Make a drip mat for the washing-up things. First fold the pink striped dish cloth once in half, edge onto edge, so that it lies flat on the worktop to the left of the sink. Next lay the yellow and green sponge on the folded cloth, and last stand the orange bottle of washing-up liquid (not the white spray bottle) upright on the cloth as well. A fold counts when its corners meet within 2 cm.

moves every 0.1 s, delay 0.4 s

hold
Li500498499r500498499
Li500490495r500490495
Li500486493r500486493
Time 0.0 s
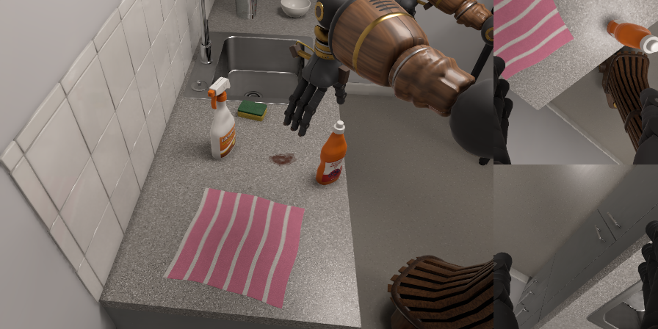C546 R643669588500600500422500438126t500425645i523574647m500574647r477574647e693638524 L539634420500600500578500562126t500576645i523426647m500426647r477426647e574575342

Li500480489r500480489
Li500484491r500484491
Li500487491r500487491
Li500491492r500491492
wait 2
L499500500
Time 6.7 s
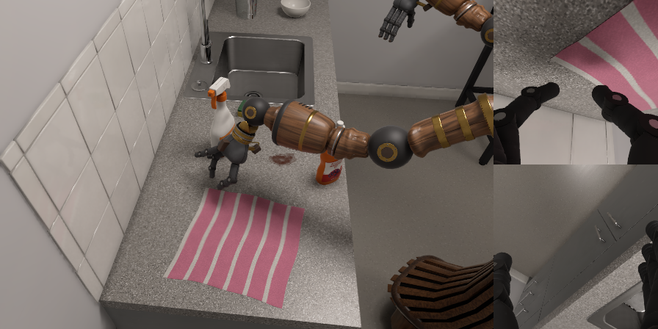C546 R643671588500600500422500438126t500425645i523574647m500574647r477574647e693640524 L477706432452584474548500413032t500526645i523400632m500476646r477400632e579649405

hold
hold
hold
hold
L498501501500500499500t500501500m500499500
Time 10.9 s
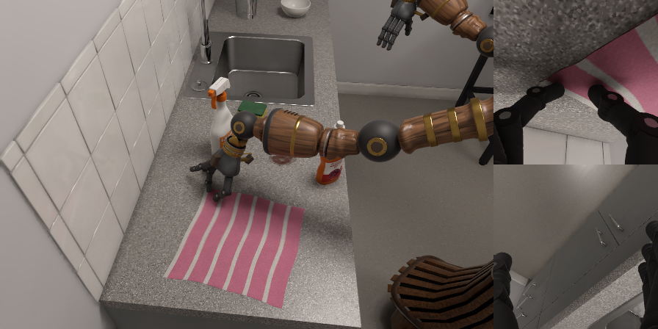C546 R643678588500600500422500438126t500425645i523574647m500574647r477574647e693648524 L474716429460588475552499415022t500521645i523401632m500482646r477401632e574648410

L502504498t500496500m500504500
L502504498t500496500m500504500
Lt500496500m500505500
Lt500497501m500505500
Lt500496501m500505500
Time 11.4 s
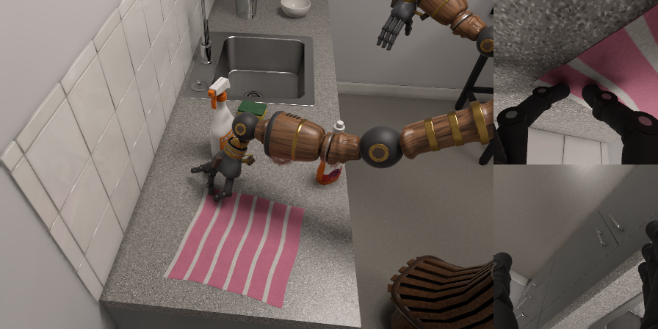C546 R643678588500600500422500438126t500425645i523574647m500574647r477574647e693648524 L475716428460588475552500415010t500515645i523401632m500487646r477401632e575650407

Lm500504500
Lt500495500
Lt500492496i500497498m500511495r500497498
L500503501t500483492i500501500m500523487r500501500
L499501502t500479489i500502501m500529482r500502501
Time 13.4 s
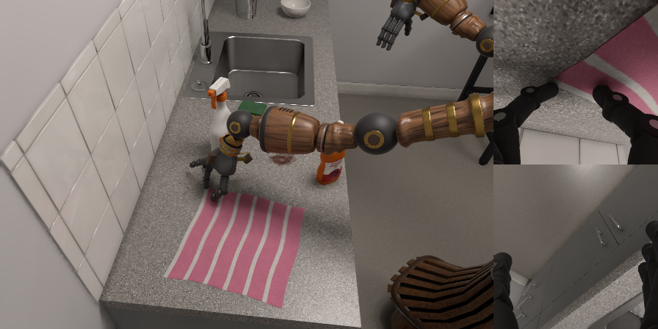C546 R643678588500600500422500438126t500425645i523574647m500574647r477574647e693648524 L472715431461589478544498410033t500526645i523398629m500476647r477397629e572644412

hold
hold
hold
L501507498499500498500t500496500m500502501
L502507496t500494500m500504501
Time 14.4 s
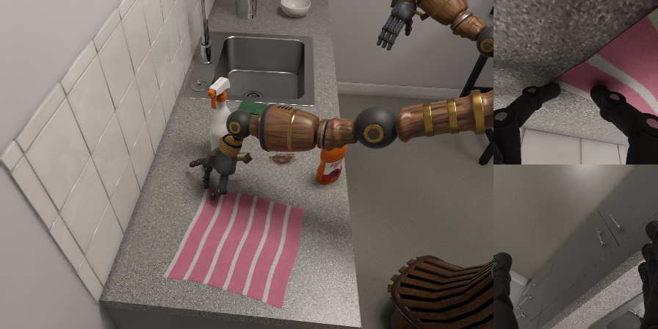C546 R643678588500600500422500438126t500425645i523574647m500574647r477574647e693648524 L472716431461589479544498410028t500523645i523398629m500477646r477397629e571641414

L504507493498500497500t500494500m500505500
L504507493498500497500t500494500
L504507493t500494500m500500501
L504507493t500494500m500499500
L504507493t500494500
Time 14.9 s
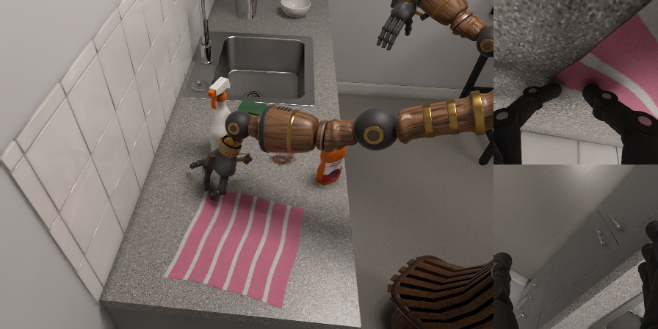C546 R643678588500600500422500438126t500425645i523574647m500574647r477574647e693648524 L472716430463590479544497410020t500515645i523398629m500478646r477397629e571641413

Lt500494500
Lt500494500m500500501
Lt500499499m500501500
Lt500491495i500503502m500515496r500503503
Lt500484490i500506505m500528489r500506505
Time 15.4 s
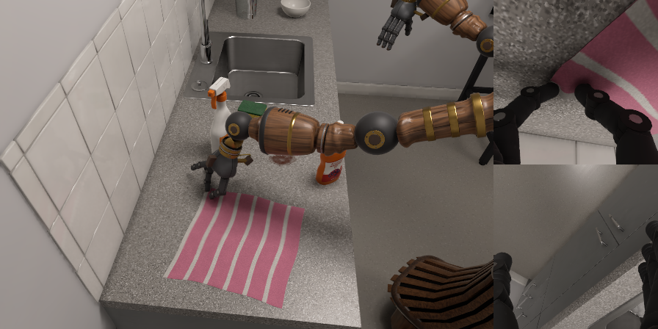C546 R643678588500600500422500438126t500425645i523574647m500574647r477574647e693648524 L473715428464591478543496410014t500507645i523398629m500475646r477397629e571643411

Lt500479487i500506505m500535485r500506505
L501505499t500482490i500506505r500506505
L501503499i500506505m500527488r500506505
L501495497500499497500t500483490i500506505r500506505
L501485495500497496500t500482489i500506505m500527487r500507505
L502475493502492497500i500507505m500528487
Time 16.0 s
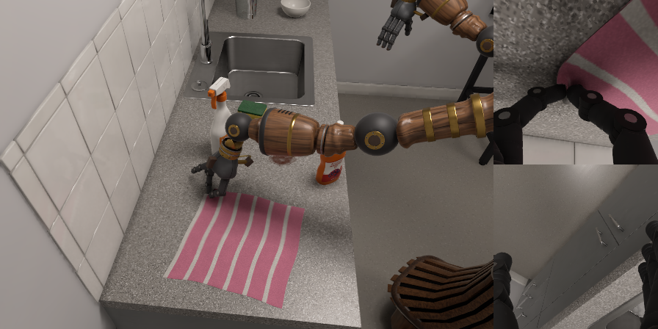C546 R643678588500600500422500438126t500425645i523574647m500574647r477574647e693648524 L473716427464591478544495410000t500500642i523401632m500484644r477402633e572643411

L505472493504487499500t500486493i500507504m500520492
L507474492505484501500t500492497i500506504m500511497r500503502
L508478493506482502500t500493497i500506504r500503502
L508481494506482502500t500490495i500506504m500515495
L508484494506482502500t500487493i500503502m500519492r500501500
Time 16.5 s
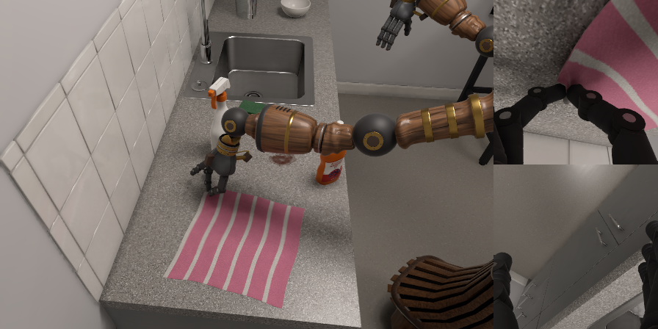C546 R643679588500600500422500438126t500425645i523574647m500574647r477574647e693648524 L474710426470593477549495413000t500500643i523408638m500484644r477410640e571642408

L508485494506482502500t500492496m500512496
L509485494506482502500i500499499
L510486494506483502500i500498499r500503502
L510488494507483501500i500499499r500505503
L511489494507482501500
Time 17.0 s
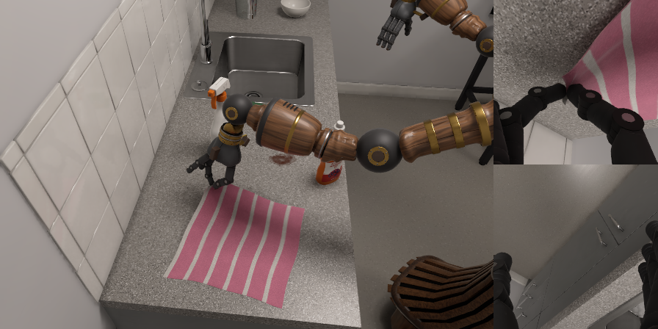C546 R643678588500600500422500438126t500425645i523574647m500574647r477574647e693648524 L478699422474594478574505433000t500500643i523416643m500483645r477414642e571646399

L511490494506482501500i500499499r500501500
L511491495506482500500i500501500r500500499
L511490495506482500500i500503501r500501500
L513491494506482500500r500503501
L514492494506482500500i500504502r500504502
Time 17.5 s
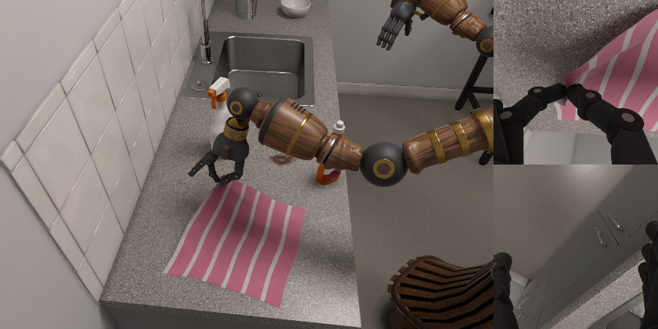C546 R643678588500600500422500438126t500425645i523574647m500574647r477574647e693648524 L483691419477596481592515463000t500500644i523415642m500483645r477418644e572648390

L514493494506482500500i500504502
L514494493506482499500i500504502
L514495494505484499500
L514496496504486499500
L509497497503491499500
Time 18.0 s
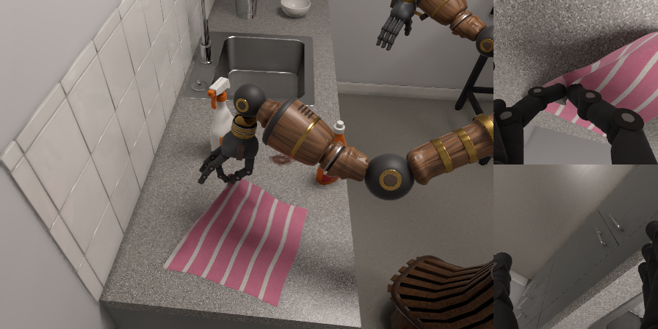C546 R643678588500600500422500438126t500425645i523574647m500574647r477574647e693648524 L490687416482597485598518499000t500500643i523418643m500483645r477420644e572648381

hold
hold
hold
hold
hold
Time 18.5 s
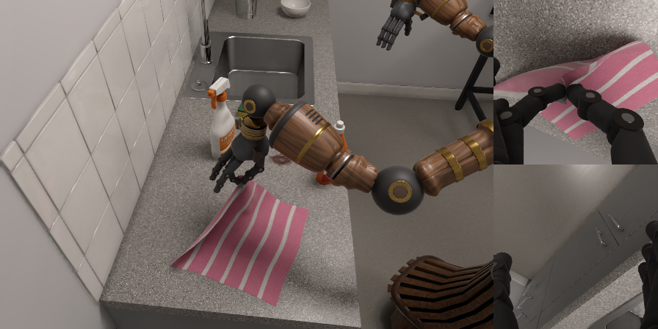C546 R643678588500600500422500438126t500425645i523574647m500574647r477574647e693648524 L497684414486598489595516526000t500500643i523422645m500483645r477422645e573646372

hold
hold
L501500499500499500500
L506502492501497500500
L512505484503494499500
L516506478504492499500
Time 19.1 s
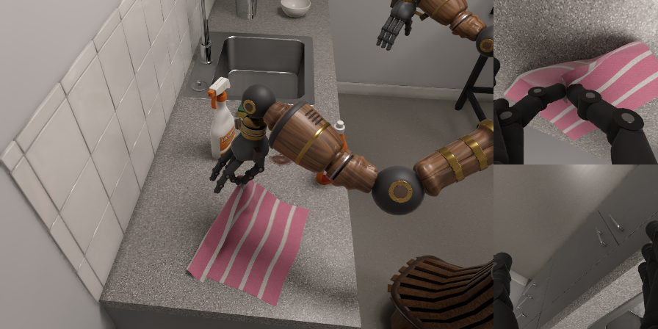C546 R643678588500600500422500438126t500425645i523574647m500574647r477574647e693648524 L497684414487599490595516527000t500500643i523422645m500483645r477422645e573646372

L518506475504491499500
L518506477504492499500t500490495m500516494
L517506480503494499500t500487493m500519492
L520506484500495498500t500485492m500522490
L524506487497495497500t500483490m500525488
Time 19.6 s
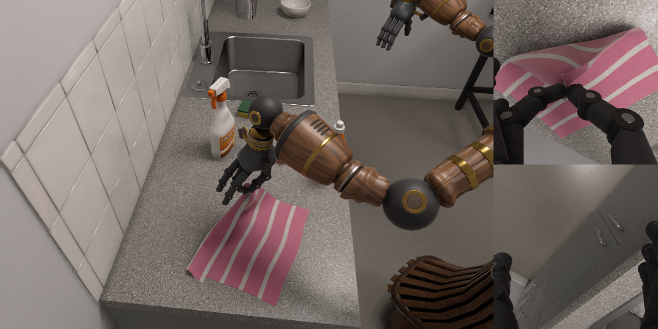C546 R643678588500600500422500438126t500425645i523574647m500574647r477574647e693648524 L502687407488599492592514537000t500500643i523422645m500483645r477422645e575642360

L527506490494496497500t500485492i500501500m500523490
L529506492492496496500t500484490m500526488
L529506494492496496500t500485492m500523490r500501500
L526505496492497498500t500491495i500501501m500514495r500502501
L518503497494498499500t500492496m500513496r500501500
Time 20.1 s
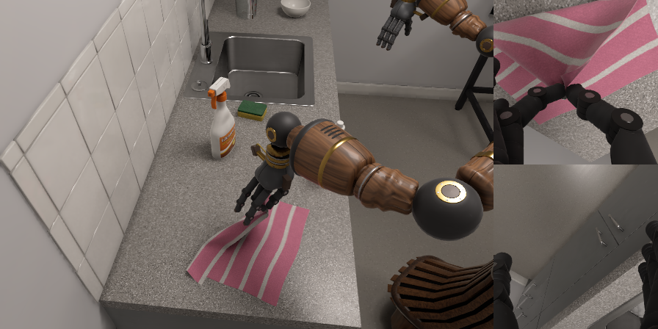C546 R643678588500600500422500438126t500425645i523574647m500574647r477574647e693648524 L514691397492599490587512547000t500499643i523422645m500483645r477422645e576620341

L508501498i500501500
Li500500499r500499500
Li500499499
Lr500499500
hold
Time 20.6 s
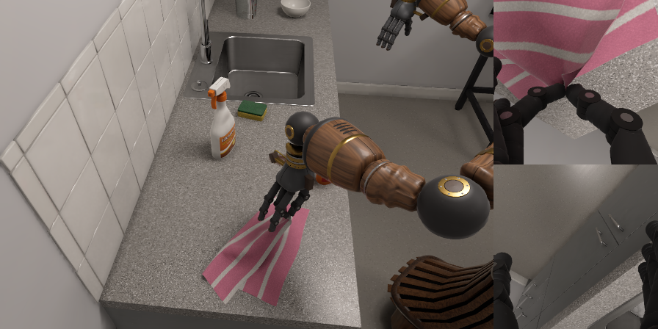C546 R643678588500600500422500438126t500425645i523574647m500574647r477574647e693648524 L527693395497597477585515550000t500500644i523423646m500483645r477424646e576617339

L506496503499500501500
L514491508497500504500
L517491514496501509500
L517495518498502514500
L511502520504504514500t500491495m500515494
L501508520508505511500t500492496m500513495
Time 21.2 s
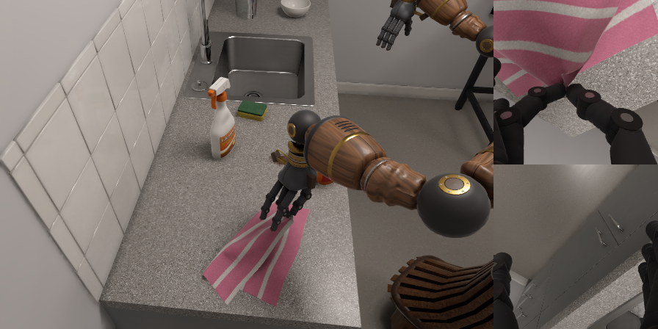C546 R643678588500600500422500438126t500425645i523574647m500574647r477574647e693648524 L529692395496597476585516550000t500500644i523423645m500483646r477423646e576616339

L497508515507504506500t500491495m500515494
L497504507504502502500t500488494m500519493
Lt500492496m500513495
hold
Lm500514495
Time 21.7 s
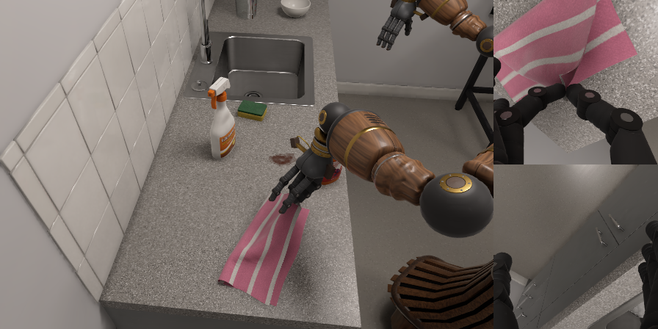C546 R643678588500600500422500438126t500425645i523574647m500574647r477574647e693648524 L533693406474595481582532546000t500500644i523423645m500483646r477423646e577615338

hold
hold
hold
hold
hold
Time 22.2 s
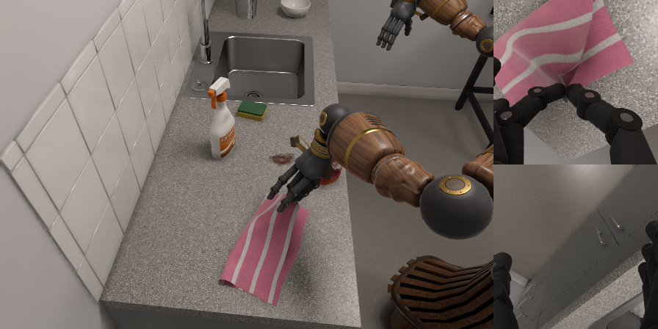C546 R643678588500600500422500438126t500425645i523574647m500574647r477574647e693648524 L533693407472595483583532546000t500500644i523423645m500483646r477423646e577616338

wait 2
L502507502499501503500
L504515504498502505500
L506519506498502507500t500490494m500517493
L505521506497503508500t500491495m500515494
L504522507497503507500t500489494m500519493
L503522507497503506500t500487492m500522490
L502521507497503506500t500491495m500516494r500501500
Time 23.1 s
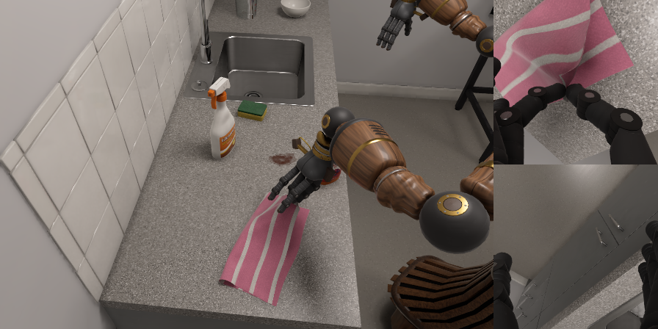C546 R643678588500600500422500438126t500425645i523574647m500574647r477574647e693648524 L533696407469593482582536544000t500500644i523423645m500483646r477422646e581628338

L501519506498502505500m500515494
L500512504499501503500t500492496m500514495
Lr500499500
hold
hold
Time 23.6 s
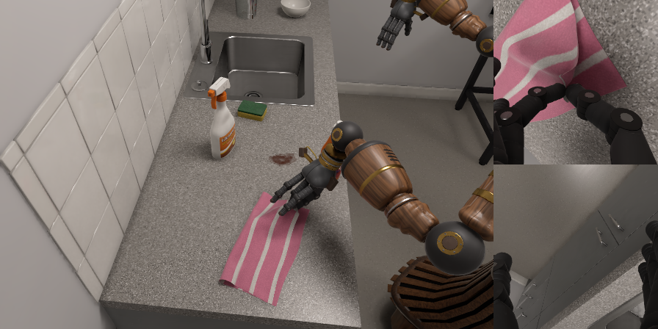C546 R643678588500600500422500438126t500425645i523574647m500574647r477574647e693648524 L535708411457588480579548538000t500499644i523423645m500483646r477423646e596657345

L503500499
L505501498i500499500r500500499
Lt500499498i500493497m500510497r500494496
Lt500512500i500483491m500503499r500486492
Lt500519501i500482489m500499501r500481489
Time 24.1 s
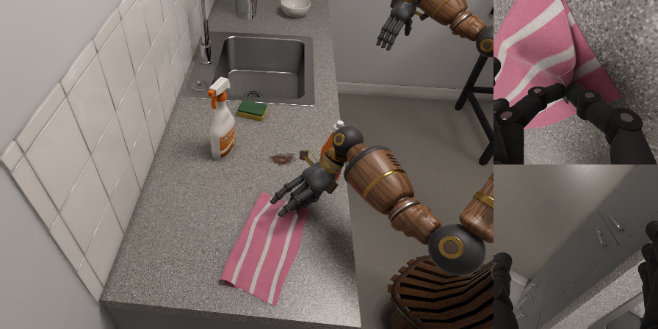C546 R643678588500600500422500438126t500425645i523574647m500574647r477574647e693648524 L535711412454587479578550536000t500500644i523423645m500483646r477422646e600662347

Lt500520501i500481487m500496501r500483489
Li500489492r500486490
Lt500508501i500493494m500498501
Lt500503500
Li500498498
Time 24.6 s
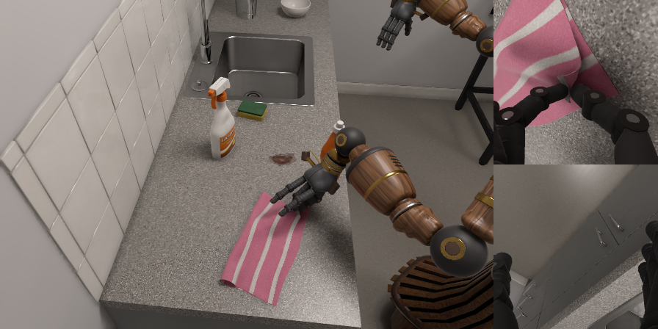C546 R643678588500600500422500438126t500425645i523574647m500574647r477574647e693648524 L536712412454587479578550537004t500507644i523409638m500485645r477411639e600662347

hold
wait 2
L498499501501508497500t500504500m500496500
L495498502502515494500
L493498502503511491500
L492499502504503488500
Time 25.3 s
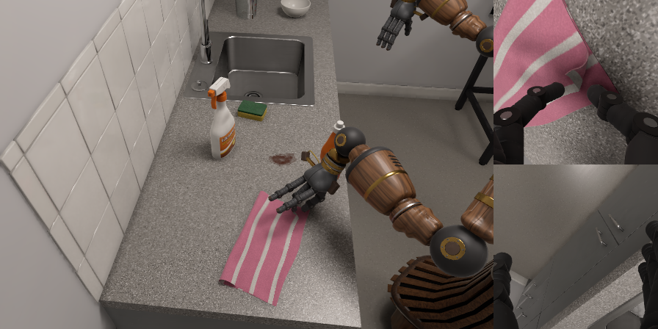C546 R643678588500600500422500438126t500425645i523574647m500574647r477574647e693648524 L536712412454587479578550537022t500521645i523399631m500481647r477397629e600662347

L492501503505500485500
L494504503505500483500
L496505502505500484500
L498504500504500487500
L500502499503500492500
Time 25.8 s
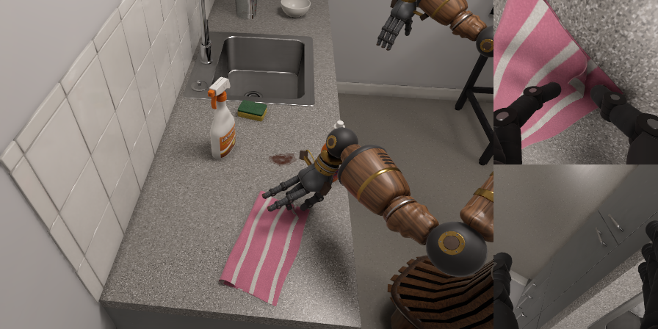C546 R643678588500600500422500438126t500425645i523574647m500574647r477574647e693648524 L533711413464593489589538527029t500524645i523399631m500477647r477397629e593652343

L500501499
L501501500500500499500
hold
L500499500
hold
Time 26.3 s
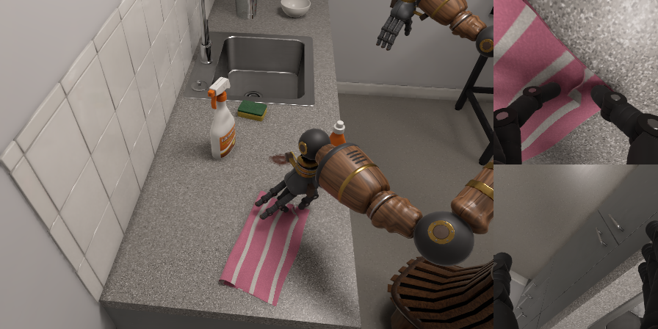C546 R643678588500600500422500438126t500425645i523574647m500574647r477574647e693648524 L532714414489599497595512529029t500525645i523399631m500477647r477397629e588649346

hold
hold
L501501499501500497500
L501502498502500494500t500496500i500498498m500505500
L500501498502500495500t500495500m500506500
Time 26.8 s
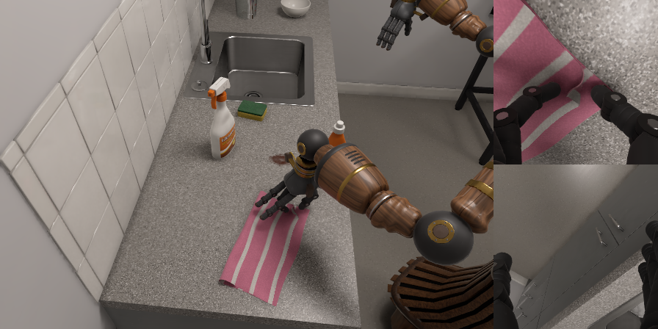C546 R643678588500600500422500438126t500425645i523574647m500574647r477574647e693648524 L532714414490599497595511529029t500525645i523399631m500477647r477397629e588649346

L501500499
L502499500t500495500i500498498m500506499
L503499500t500495500m500506499
Lt500495500m500506500
L502500501t500495500m500505500
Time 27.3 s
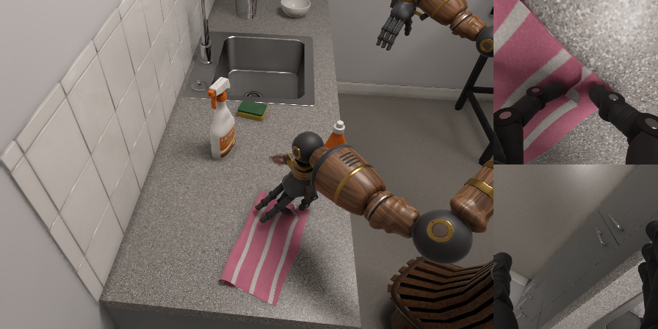C546 R643678588500600500422500438126t500425645i523574647m500574647r477574647e693648524 L532715413496600499596504529022t500522645i523399631m500481647r477397629e587648346

L502500501t500495500m500504500
L502500500t500495500m500505500
Lt500495500m500505500
L502499500t500495500m500505500
Lt500495500m500505500
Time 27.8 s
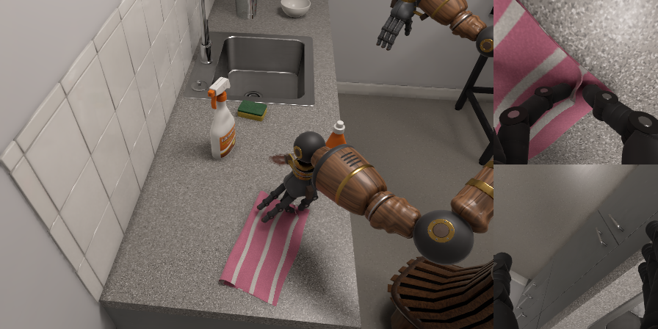C546 R643678588500600500422500438126t500425645i523574647m500574647r477574647e693648524 L533715413496600499596504529010t500516645i523400631m500488647r477397629e587648346

Lt500495500m500506500
Lt500494499m500507499
Lt500497499m500504498
Lt500488495i500499499m500518491r500502501
Lt500480490i500502502m500530483r500505504
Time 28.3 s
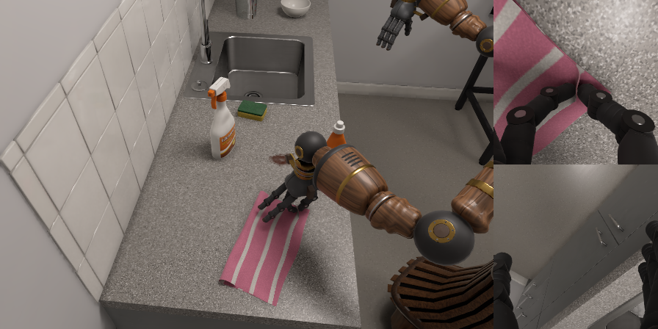C546 R643678588500600500422500438126t500425645i523574647m500574647r477574647e693648524 L534715414496600499596504529000t500511646i523400631m500493648r477397629e587648345

Lt500474485i500505504m500538474r500506505
L501500500500500501500i500507505r500506505
L503498500498499506500i500507505r500506505
L505496501496499512500i500507505m500538475r500506505
L507496501495500516500i500507504r500507505
L509497501495500517500i500507504r500507504
L509498501495500517500i500505503r500504503
L509499501495500517500t500475486i500506503r500505503
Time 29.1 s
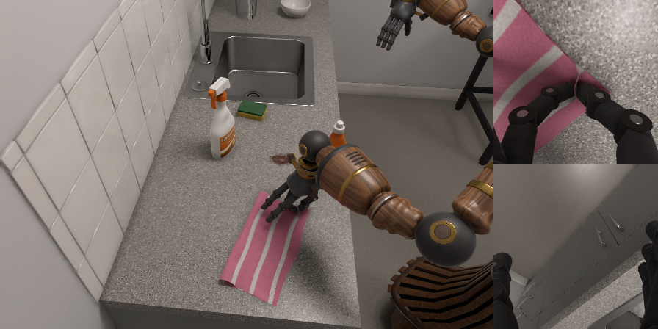C546 R643678588500600500422500438126t500425645i523574647m500574647r477574647e693648524 L534714414492600498595508529000t500510646i523407637m500493648r477404635e588648344

L509500501495500516500i500506503r500506503
L508500501495500514500i500504502r500502501
L506500500497500510500i500504502r500502501
L504499500498500506500i500503501r500503501
Lr500503501
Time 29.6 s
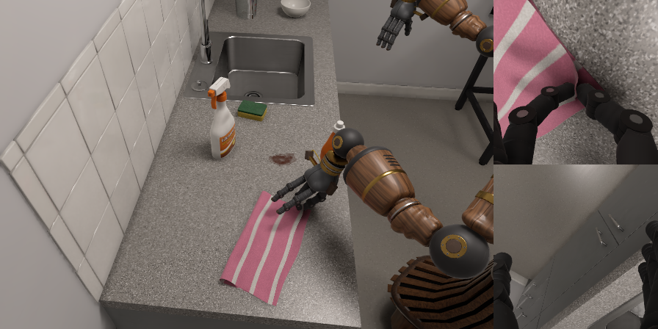C546 R643678588500600500422500438126t500425645i523574647m500574647r477574647e693648524 L539713414459590488586543527000t500509646i523417643m500493648r477413641e596655343

Lr500503501
Lr500504502
hold
hold
L500500500501500499500m500538475r500501500
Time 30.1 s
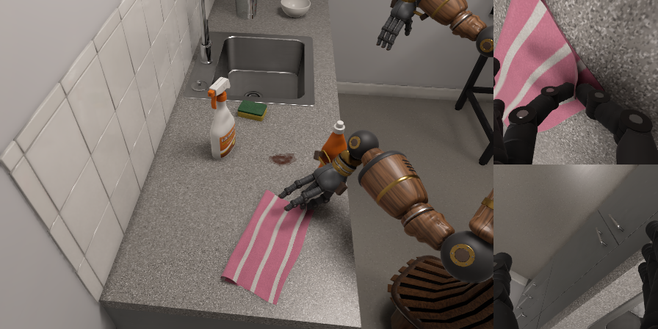C546 R643678588500600500422500438126t500425645i523574647m500574647r477574647e693648524 L541713414448584484580555524000t500509646i523422645m500493648r477419644e606665345

L500500500501500497500t500483491i500494497m500527483r500494497
L500499500501500495500t500499497i500486492m500506494r500486492
L500498500502500492500t500510499i500479487m500490498r500482489
L501498500503500489500t500512500i500485490m500488499r500483489
L502499501504500488500t500513501i500490493m500486500r500486490
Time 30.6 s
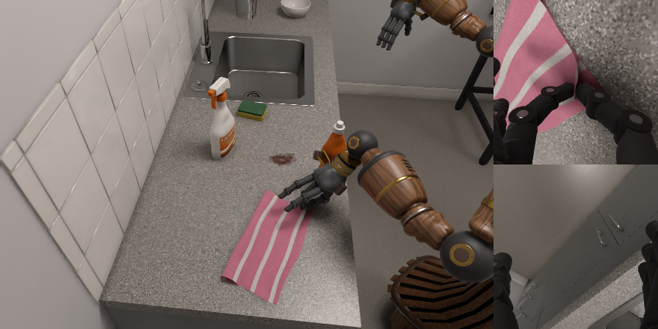C546 R643678588500600500422500438126t500425645i523574647m500574647r477574647e693648524 L541713414448584484580554525000t500509646i523422645m500493648r477422645e605664345

L504500501504500487500t500507500i500493495m500493500
L505501501504500487500t500503500m500498500
L507501502504500487500i500497497
L508501502504500487500t500499500
L509498502504500489500
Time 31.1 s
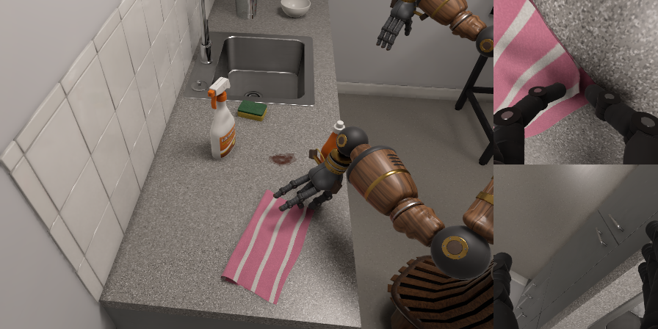C546 R643678588500600500422500438126t500425645i523574647m500574647r477574647e693648524 L542713415465593489589537527021t500520645i523402633m500481646r477400631e597656343

L509494502503500491500i500496497
L505487501502500493500i500496496
L499481500502500494500
L493478498501500496500i500499499
L489479497501500498500
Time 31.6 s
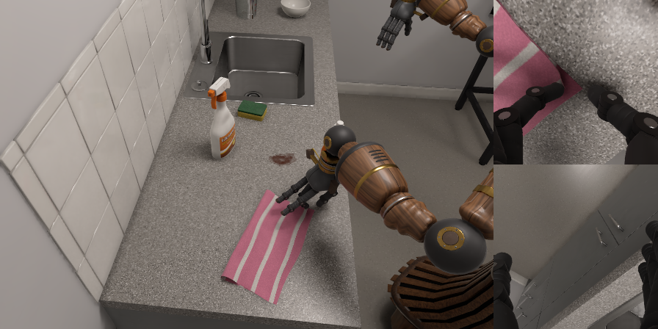C546 R643678588500600500422500438126t500425645i523574647m500574647r477574647e693648524 L546713416487599496595514529022t500521645i523401633m500480646r477398629e591648341

L492487498
L498496499500500499500
hold
hold
L496509499501500498500
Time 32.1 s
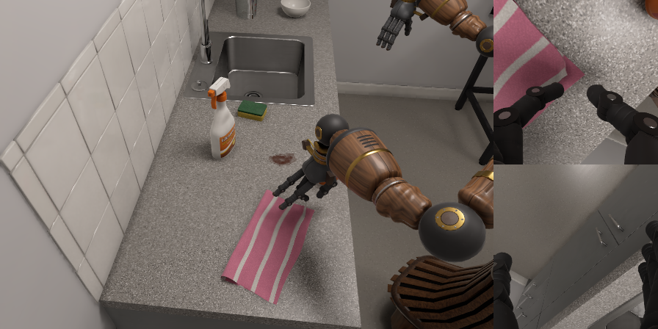C546 R643678588500600500422500438126t500425645i523574647m500574647r477574647e693648524 L544703416494600499595506529022t500520645i523397629m500481646r477398629e583634339

L492518499502500495500
L495522500502500495500
L499521501501500496500
L503516501501500497500
L506510502501500498500
